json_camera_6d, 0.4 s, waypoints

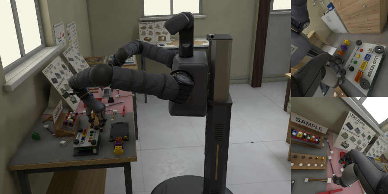R -215 -46 1569, 4 94 35, -91 -11 40, 29, tips 15 16 124, 15 78 126, 6 43 74, -10 40 66, -22 39 60. L -235 132 1348, 4 94 35, -90 -12 43, 28, tips 15 -25 124, 24 -68 125, 6 -68 125, -10 -40 66, -21 -39 59. Base. Camera 659, -4 -94 -35
{"right": {"position": [-0.215, -0.046, 1.569], "rotation": [-0.409, 0.334, -0.849, -0.912, -0.109, 0.397], "gripper": 0.029, "thumb": [0.015, 0.016, 0.124], "index": [0.015, 0.078, 0.126], "middle": [0.006, 0.043, 0.074], "ring": [-0.010, 0.040, 0.066], "little": [-0.022, 0.039, 0.060]}, "left": {"position": [-0.235, 0.132, 1.348], "rotation": [-0.443, 0.327, -0.835, -0.896, -0.123, 0.427], "gripper": 0.028, "thumb": [0.015, -0.025, 0.124], "index": [0.024, -0.068, 0.125], "middle": [0.006, -0.068, 0.125], "ring": [-0.010, -0.040, 0.066], "little": [-0.021, -0.039, 0.059]}, "base": [0.000, 0.000, 0.000]}

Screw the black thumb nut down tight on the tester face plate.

{"right": {"position": [-0.215, -0.046, 1.569], "rotation": [-0.409, 0.335, -0.849, -0.911, -0.109, 0.397], "gripper": 0.029, "thumb": [0.015, 0.016, 0.124], "index": [0.015, 0.077, 0.125], "middle": [0.006, 0.043, 0.073], "ring": [-0.010, 0.041, 0.065], "little": [-0.021, 0.039, 0.060]}, "left": {"position": [-0.234, 0.132, 1.346], "rotation": [0.427, 0.300, -0.853, -0.903, 0.178, -0.390], "gripper": 0.028, "thumb": [0.015, -0.025, 0.124], "index": [0.024, -0.067, 0.125], "middle": [0.006, -0.068, 0.125], "ring": [-0.010, -0.040, 0.066], "little": [-0.021, -0.039, 0.059]}, "base": [0.000, 0.000, 0.000]}
